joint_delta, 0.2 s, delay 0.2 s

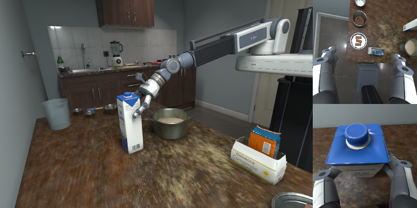R joints 6 76 210 12 -25 74, 852 -236 162, 79 0 -61, 1 -100 1, 66, tips 0 -49 146, 12 34 147, -12 34 147. L joints 19 110 28 14 -88 78, 553 277 391, 42 -12 -90, 4 -99 15, 126, tips 0 75 145, 12 -74 147, -12 -74 147. Torso joints 701. Camera 1067 316 380, -49 -81 -32, -85 53 -4

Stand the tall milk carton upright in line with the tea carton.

R499500500500500501481t500528496i500481495m500481495
